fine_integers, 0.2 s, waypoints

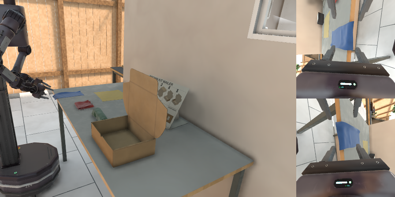R 235 -43 849, 75 44 -49, 53 3 85, 69. L 227 64 847, 80 -34 -49, -53 -3 -85, 67. Base. Camera 146 -1863 1461, 46 82 -34, 88 -47 6
23476,-4291,84860,14443,19323,13053,6852,22685,6436,84726,-15317,18131,-12418,6676,0,0,0

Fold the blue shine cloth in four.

23113,-3894,83121,13360,18501,13703,6852,22422,6033,82888,-14191,17382,-12966,6976,-5,-5,3
